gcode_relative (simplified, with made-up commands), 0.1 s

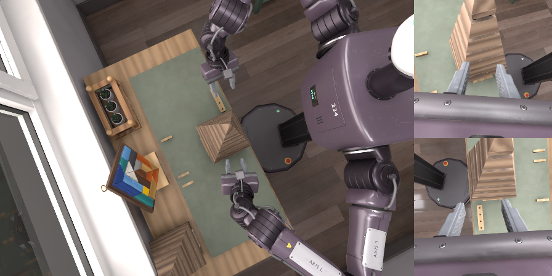R 408 -122 421, -12 42 -90, 96 29 1, 56. L 408 133 386, -7 -66 -74, -100 9 1, 40. Base. Camera 504 125 1191, -2 -11 -99, -99 16 0

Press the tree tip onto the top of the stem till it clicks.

T1 G91 G1 X0.3 Y0.5 Z0.0
T2 G91 G1 X0.3 Y0.3 Z-0.2
